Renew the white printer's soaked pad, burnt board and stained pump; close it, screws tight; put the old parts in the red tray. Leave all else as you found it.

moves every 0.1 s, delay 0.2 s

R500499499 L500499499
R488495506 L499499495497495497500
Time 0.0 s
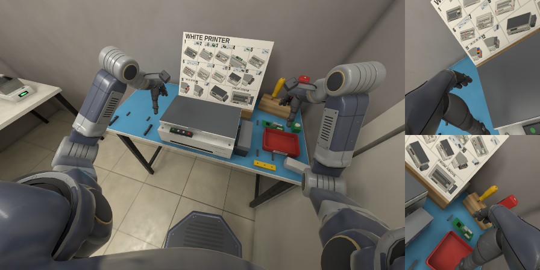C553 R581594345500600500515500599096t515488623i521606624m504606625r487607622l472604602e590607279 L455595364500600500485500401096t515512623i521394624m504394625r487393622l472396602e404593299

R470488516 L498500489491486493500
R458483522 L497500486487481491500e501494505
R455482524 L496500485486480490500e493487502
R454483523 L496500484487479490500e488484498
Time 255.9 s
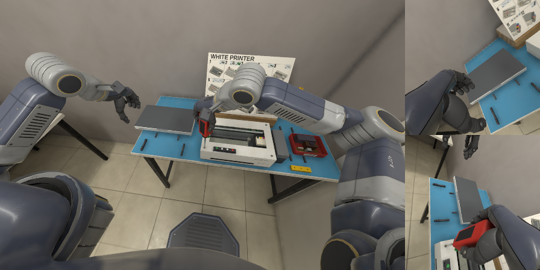C553 R502596332501600500430501571037t517519625i521571626m504571626r487570621l472565609e595563296 L433591343500600500485500401065t515493624i521414626m503413625r488413622l473412609e378573268

hold
hold
hold
hold
R501495499t499518497i500490498
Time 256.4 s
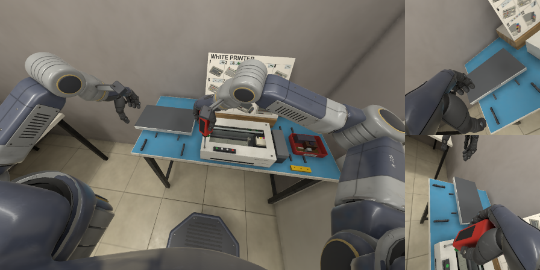C553 R502594332501600500430501571037t517519625i521571626m504571626r487570621l472565609e595562297 L433591343500600500485500401065t515493624i521414626m503413625r488413622l473412609e378573267

R503490499500501500500
R515483502500504500500e509490495
R530479505500507500500e518489487
R542486508500509500500e526497481
R549496510500510500500t499518496e528503477
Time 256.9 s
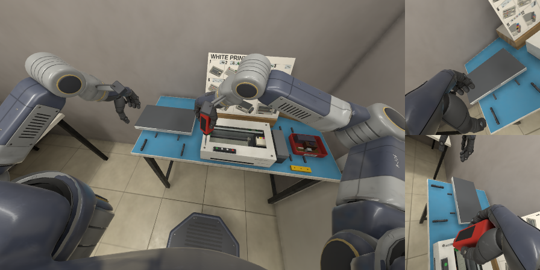C553 R505590332501600500432501573037t516519625i521571626m504571626r487570621l472565609e596560296 L433591343500600500485500401065t515493624i521414626m503413625r488413622l473412609e378573267

R553501511500511499500e528506474
R552501511500512499500e525505474
R551500511501512499500e522504474
R551501511501512499500e518506476
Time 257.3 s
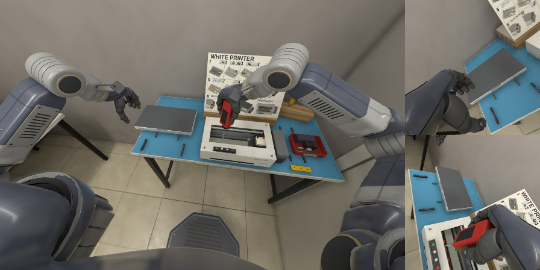C553 R525588337501600500444501583037t515519625i521571626m504571626r487570621l472565609e608560286 L433591343500600500485500401065t515493624i521414626m503413625r488413622l473412609e378573268

R552501511500512499500e517507476
R552500511500511499500e514505478
R552500512500511499500e512501479
R551501512500512499500e511501480
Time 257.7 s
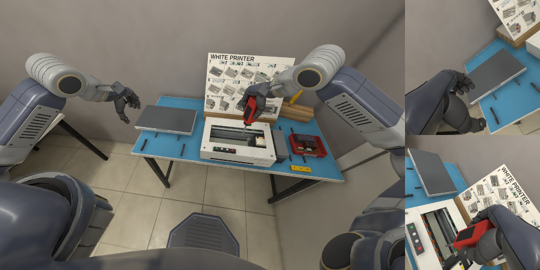C553 R547589343502600500460501592037t515519625i521571626m504571626r487571621l472565609e617563274 L433591343500600500485500401065t515493624i521414626m503413625r488413622l473412609e378573268

R551501511501512499500e509502482
R551501511501512499500e507503485
R551500511500512499500e505502488
R551500511500512499500e504501490
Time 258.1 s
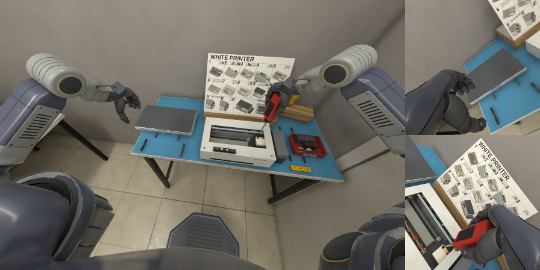C553 R570590348503600500477501597037t515519625i521571626m504571626r487571621l472565609e621565265 L433591343500600500485500401065t515493624i521414626m503413625r488413622l473412609e378573267

R551500511501511499500e503498493
R551501511501511499500e502497496
R551500511500512499500e501499497
R550500511500512499500e499498503
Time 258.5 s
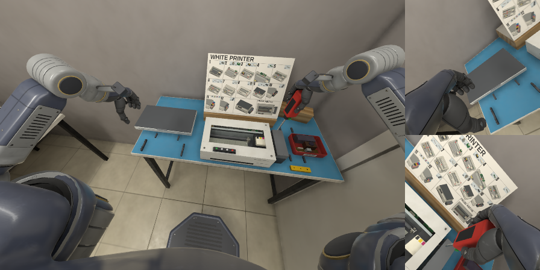C553 R593591354503600499495501600037t515519625i521571626m504571626r487571621l472565609e623565260 L433591343500600500485500401065t515493624i521414626m503413625r488413622l473412609e378573267

R550500512501512499500e499496503
R550500512501512499500e498495506
R550500511501512499500e497494509
R550500511501511499500
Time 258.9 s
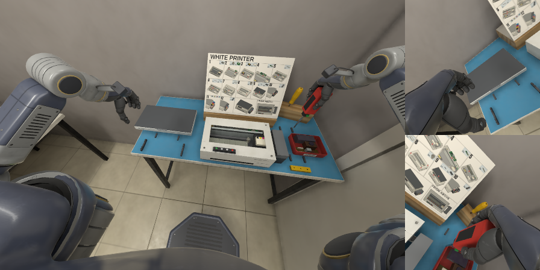C553 R616592359504600499513501599037t515519625i521571626m504571626r487571621l472565609e623564260 L433591343500600500485500401065t515493624i521414626m503413625r488413622l473412609e377573267

R550499511501511499500
R547499510501511499500
R528499506500507499500
R508498502
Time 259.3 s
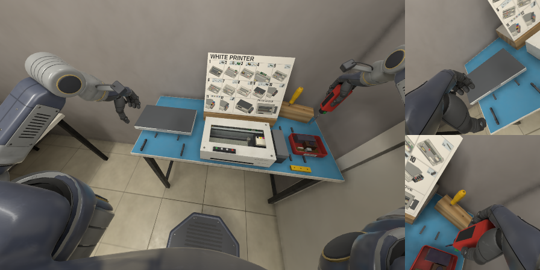C553 R639592364504600499530500595037t515519625i521571626m504571626r487571621l472565609e621562265 L433591343500600500485500401065t515493624i521414626m503413625r488413622l473412609e377573268

hold
hold
hold
hold
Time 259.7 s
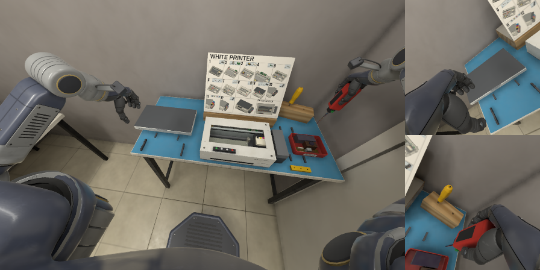C553 R646593366504600498536500593037t515519625i521571626m504571626r487571621l472565609e620561268 L433591343500600500485500401065t515493624i521414626m503413625r488413622l473412609e377573267

R498498499
R497498500
hold
hold
hold
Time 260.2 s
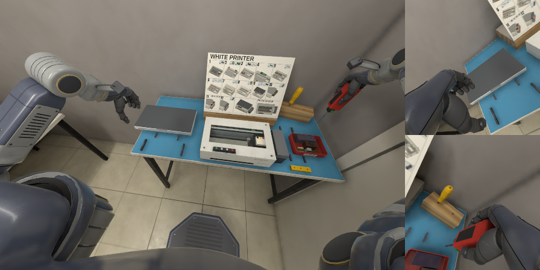C553 R646593366505600498536500593037t515519625i521571626m504571626r487571621l472565609e620561268 L433591343500600500485500401065t515493624i521414626m503413625r488413622l473412609e377573267

B503500500
B512500500
B523500500
B534499500
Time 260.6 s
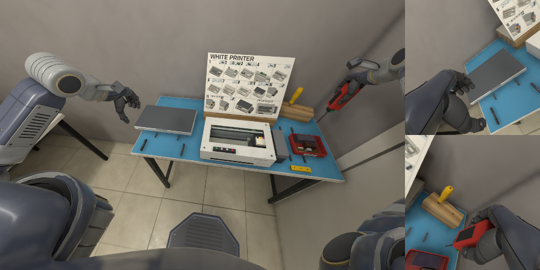C553 R646592367505600498536500593037t515519625i521571626m504571626r487571621l472565609e620561269 L433591343500600500485500401065t515493624i521414626m503413625r488413622l473412609e377573268

B543499500
B547499500
B547500500
B543500500
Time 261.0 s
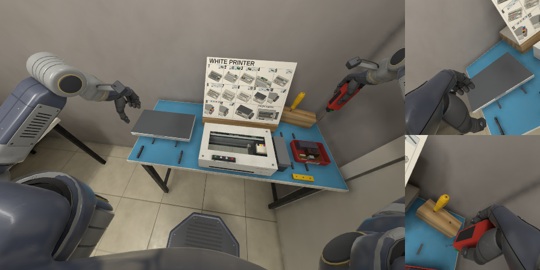C553 R646592367505600498536500593037t515519625i521571626m504571626r487571621l472565609e620561270 L433591344500600500485500401065t515493624i521414626m503413625r488413622l473412609e378573269

B537499500
B527499500
B515500500
hold
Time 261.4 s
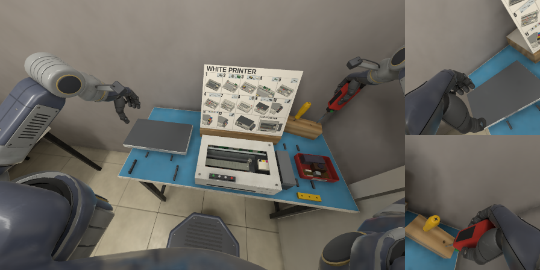C553 R646593366505600498536500593037t515519625i521571626m504571626r487571621l472565609e620561267 L433591342500600499485499401065t515493624i521414626m503413625r488413622l473412609e377573266

R498496495
hold
hold
hold
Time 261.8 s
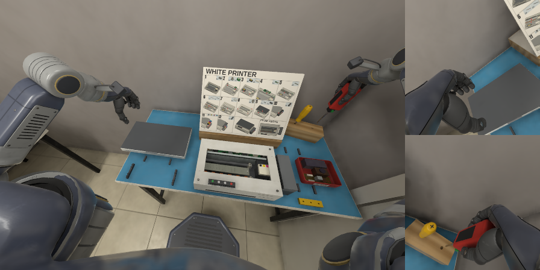C553 R646592366505600498536500593037t515519625i521571626m504571626r487571621l472565609e620561267 L433590342500600500485500401065t515493624i521414626m503413625r488413622l473412609e377573267

hold
hold
Rt500517496m501493497
hold
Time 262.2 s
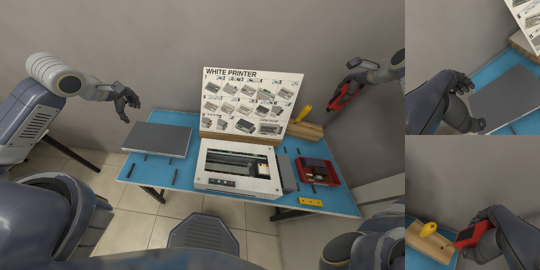C553 R646593366505600498536500593037t515519625i521571626m504571626r487571621l472565609e620561268 L433591343500600499485499401065t515493624i521414626m503413625r488413622l473412609e377573267

hold
R499509499
R500518498
R500517497
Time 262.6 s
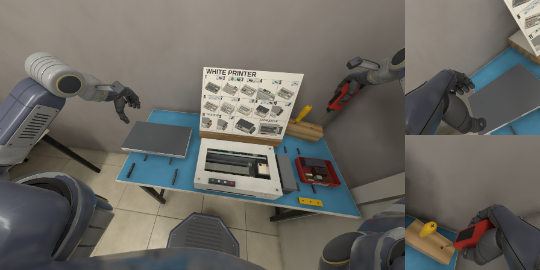C553 R646592366505600498536500593037t515519625i521570626m505571626r487571621l472565609e620561268 L433591343500600500485500401065t515493624i521414626m503413625r488413622l473412609e377573268

R500509498
R499503498
hold
R499498499
